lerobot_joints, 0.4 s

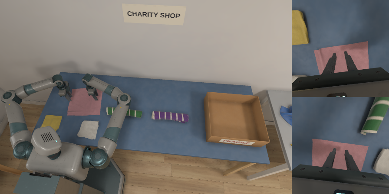R joints 89 15 -82 85 88 -98 -28, 642 -14 888, 0 -1 -100, -99 -13 0, 37. L joints 96 41 -93 102 95 -91 -21, 610 219 887, 0 0 -100, 99 13 0, 34. Torso joints 592. Base. Camera -157 -568 2245, 53 7 -85, 11 -99 -2
{"right_j1.pos": 89.1, "right_j2.pos": 14.6, "right_j3.pos": -82.0, "right_j4.pos": 84.8, "right_j5.pos": 88.2, "right_j6.pos": -98.0, "right_j7.pos": -27.5, "right_grip.pos": 29, "left_j1.pos": 96.3, "left_j2.pos": 40.9, "left_j3.pos": -92.7, "left_j4.pos": 101.9, "left_j5.pos": 94.8, "left_j6.pos": -90.6, "left_j7.pos": -21.4, "left_grip.pos": 27, "t1.pos": 592.2, "forward.pos": 0.0, "left.pos": 0.0, "turn_left.pos": 0.0}

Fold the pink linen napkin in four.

{"right_j1.pos": 85.8, "right_j2.pos": 15.0, "right_j3.pos": -83.9, "right_j4.pos": 85.4, "right_j5.pos": 85.3, "right_j6.pos": -94.6, "right_j7.pos": -28.1, "right_grip.pos": 29, "left_j1.pos": 93.2, "left_j2.pos": 41.1, "left_j3.pos": -95.1, "left_j4.pos": 102.7, "left_j5.pos": 91.4, "left_j6.pos": -86.5, "left_j7.pos": -20.4, "left_grip.pos": 27, "t1.pos": 593.0, "forward.pos": -0.1, "left.pos": 0.2, "turn_left.pos": 0.0}
